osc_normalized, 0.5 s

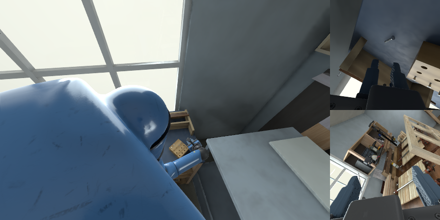R 169 -760 1670, -9 -100 -1, -72 7 -69, 94. L 468 373 910, 22 72 -66, -94 -1 -33, 24. Base. Head 62 46. Camera 68 71 1762, 33 61 -72, 88 -47 0

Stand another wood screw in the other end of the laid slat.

[0.000, 0.000, 0.000, 0.000, 0.000, 0.000, -1.00, 0.067, -0.049, -0.049, 0.231, 0.329, -0.365, 0.49, 0.000, 0.000, 0.000, 0.000, 0.000]
